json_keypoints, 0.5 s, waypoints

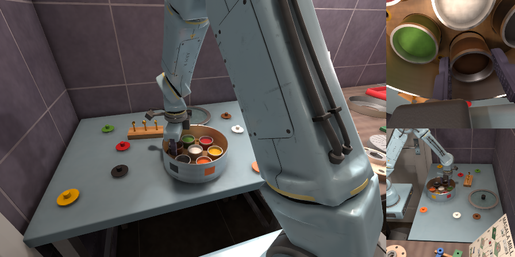R 487 105 51, 0 -1 -100, -92 39 0, 47. Camera 17 188 402, 81 -24 -53, -28 -96 0
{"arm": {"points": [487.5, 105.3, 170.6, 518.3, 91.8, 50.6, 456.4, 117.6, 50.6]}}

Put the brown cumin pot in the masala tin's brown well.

{"arm": {"points": [487.7, 105.9, 157.4, 514.1, 94.2, 37.4, 460.8, 116.4, 37.4]}}
